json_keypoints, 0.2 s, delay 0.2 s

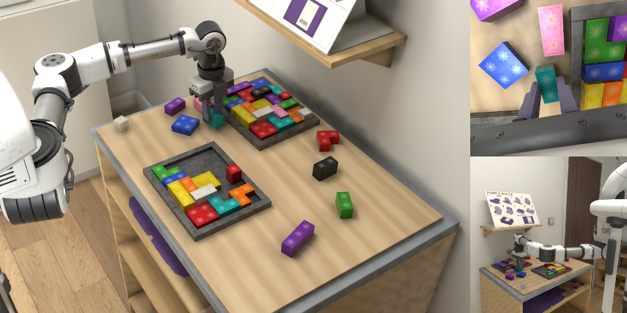R 756 263 53, 0 0 -100, 99 15 0, 26. Base. Camera 148 -792 953, 41 64 -65, 84 -54 0
{"arm": {"points": [755.4, 263.4, 173.4, 733.1, 259.6, 53.3, 778.5, 266.4, 53.5]}, "base": [0.0, 0.0, 0.000]}

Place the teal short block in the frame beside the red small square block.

{"arm": {"points": [732.5, 209.9, 211.2, 715.7, 207.9, 91.1, 750.5, 211.4, 91.3]}, "base": [-0.2, 0.2, 0.000]}
